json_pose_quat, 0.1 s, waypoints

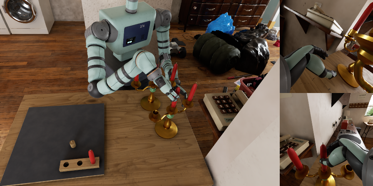R 582 -149 259, 36 62 -70, 87 -49 2, 13, tips 12 25 104, 18 50 105, 4 51 105. L 513 -6 64, 45 -84 -29, -88 -47 0, 53, tips 13 -6 104, 18 -71 106, 3 -72 106. Base. Camera 884 -623 790, -53 47 -71, 61 79 7
{"right": {"position": [0.582, -0.149, 0.259], "rotation": [0.189, -0.794, -0.469, -0.336], "gripper": 0.013, "thumb": [0.012, 0.025, 0.104], "index": [0.018, 0.050, 0.105], "middle": [0.004, 0.051, 0.105]}, "left": {"position": [0.513, -0.006, 0.064], "rotation": [0.305, 0.687, -0.415, 0.512], "gripper": 0.053, "thumb": [0.013, -0.006, 0.104], "index": [0.018, -0.071, 0.106], "middle": [0.003, -0.072, 0.106]}, "base": [0.000, 0.000, 0.000]}

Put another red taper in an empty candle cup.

{"right": {"position": [0.582, -0.149, 0.249], "rotation": [0.190, -0.794, -0.469, -0.338], "gripper": 0.000, "thumb": [0.013, 0.032, 0.102], "index": [0.018, 0.045, 0.104], "middle": [0.003, 0.047, 0.104]}, "left": {"position": [0.513, -0.006, 0.063], "index": [0.018, -0.072, 0.106]}}
